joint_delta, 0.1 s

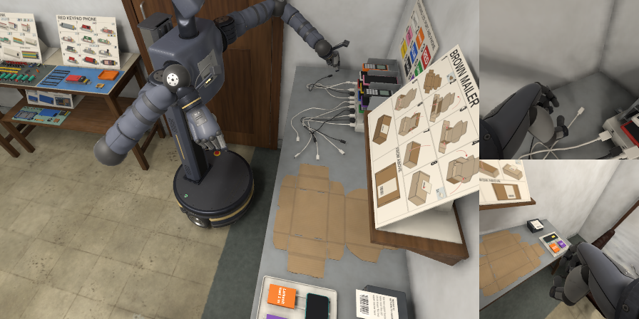R joints 81 84 -37 124 -102 104 -98, 425 -393 1181, 23 24 -94, 72 -70 0, 13, tips 17 28 106, 17 67 108, 6 43 74, -10 40 66, -22 39 60. L joints 96 70 -117 93 -135 77 -32, 551 559 882, 43 9 -90, 21 -98 0, 10, tips 18 -29 106, 18 -65 108, 6 -43 74, -10 -40 66, -21 -39 60. Torso joints 662. Base. Camera 769 -861 1804, -34 54 -77, 88 47 -6

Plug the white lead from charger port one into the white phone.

R498510501501503497499501t500499500i500501499m500500500r500500500l500500500 L497490502496502500501501t500500500i500500500m500500500r500500500l500500500 B500500501
